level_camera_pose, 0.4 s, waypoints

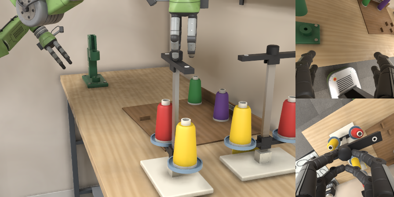R 84 181 900, 0 100 0, 15 0 99, 26, tips 18 -21 147, 18 22 146, -18 6 142, -18 -6 142. L -365 370 1662, 62 76 -20, 13 -35 -93, 126, tips 18 74 147, 18 -74 147, -18 -74 147, -18 74 147. Base. Camera 516, 0 31 95, 100 1 0
R521545475500600500515500599026t500500500i500500500m500500500r500500500 L409592666562576480513465407126t500500500i500500500m500500500r500500500 B500500500

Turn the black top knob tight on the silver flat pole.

R519545472500600500587500549011t500515495i500478492m500494497r500506497
